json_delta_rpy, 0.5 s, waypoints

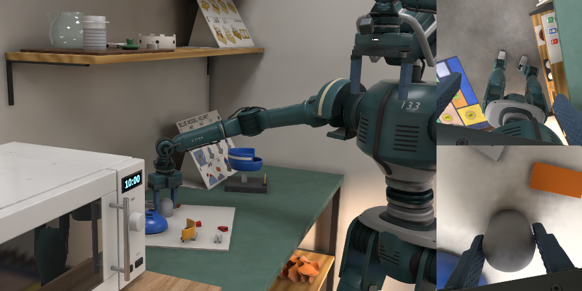R 392 -656 38, 0 1 -100, -100 -3 0, 56. L 333 118 508, 0 0 -100, 0 -100 0, 110. Base. Camera 1262 796 619, -59 -78 -21, -80 60 2

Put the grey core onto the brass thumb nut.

{"right": {"position": {"x": -12.6, "y": -4.1, "z": 9.7}, "grip": 0.39}, "left": {"position": {"x": -0.1, "y": -0.1, "z": -0.5}}}
